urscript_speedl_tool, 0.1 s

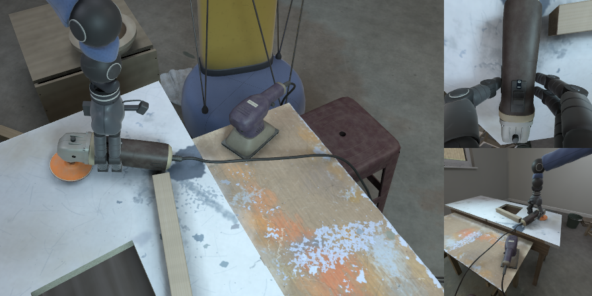R -256 850 701, -9 100 0, 4 0 -100, 60, tips 0 -42 176, 15 41 178, -15 41 179. Camera 997, 0 77 64, 100 0 0

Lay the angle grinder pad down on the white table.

speedl(in_tool([0.001, 0.001, 0.000, 0.00, 0.00, 0.00]), a=5)
rq_move(145)
set_thumb([0.000, -0.011, 0.000])
set_index([0.000, 0.019, 0.006])
set_middle([0.000, 0.010, 0.000])
